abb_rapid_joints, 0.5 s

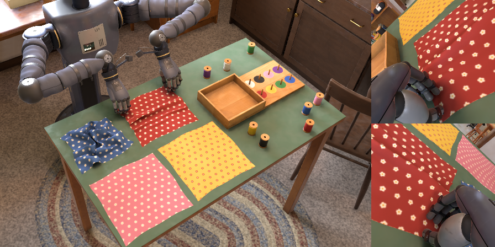R joints 95 29 -90 126 -121 95 -83, 455 -44 15, 0 0 -100, 100 -2 0, 16, tips 15 32 124, 21 62 125, 4 63 125, -12 63 121, -28 65 109. L joints 98 58 -93 135 59 -81 79, 456 179 15, 1 0 -100, -100 2 -1, 17, tips 15 -32 124, 21 -64 126, 4 -62 125, -13 -63 122, -28 -65 109. Torso joints 518. Base. Camera 1565 -580 1310, -52 41 -75, 58 81 4
T_ROB_R: MoveAbsJ [95.1,28.9,-89.6,125.6,-121.4,94.6,-83.3], vmax, fine, tool0;
T_ROB_R: g_MoveTo 15.9;
T_ROB_R: Set_thumb [15.0,31.5,124.4];
T_ROB_R: Set_index [20.6,62.3,125.5];
T_ROB_R: Set_middle [3.8,62.5,125.3];
T_ROB_R: Set_ring [-12.4,62.8,121.5];
T_ROB_R: Set_little [-27.8,65.1,109.2];
T_ROB_L: MoveAbsJ [97.7,57.9,-92.8,134.9,58.7,-81.0,78.6], vmax, fine, tool0;
T_ROB_L: g_MoveTo 16.6;
T_ROB_L: Set_thumb [15.2,-31.7,124.0];
T_ROB_L: Set_index [21.1,-64.4,125.8];
T_ROB_L: Set_middle [4.0,-62.2,125.4];
T_ROB_L: Set_ring [-12.5,-62.7,121.6];
T_ROB_L: Set_little [-27.6,-64.9,109.3];
Set_torso [518.2];
Set_base [0.0,0.0,0.0];

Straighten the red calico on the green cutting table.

T_ROB_R: MoveAbsJ [96.9,29.4,-87.8,122.4,-118.8,93.0,-88.4], vmax, fine, tool0;
T_ROB_R: g_MoveTo 33.3;
T_ROB_R: Set_thumb [14.7,19.7,124.1];
T_ROB_R: Set_index [20.6,73.8,125.5];
T_ROB_R: Set_middle [3.8,73.0,125.3];
T_ROB_R: Set_ring [-12.4,73.3,121.5];
T_ROB_R: Set_little [-27.8,75.6,109.2];
T_ROB_L: MoveAbsJ [99.3,56.7,-90.9,130.7,63.4,-80.7,74.3], vmax, fine, tool0;
T_ROB_L: g_MoveTo 33.9;
T_ROB_L: Set_thumb [15.0,-19.4,124.9];
T_ROB_L: Set_index [21.1,-73.6,125.9];
T_ROB_L: Set_middle [4.0,-73.5,125.4];
T_ROB_L: Set_ring [-12.5,-74.7,121.6];
T_ROB_L: Set_little [-27.6,-75.4,109.3];
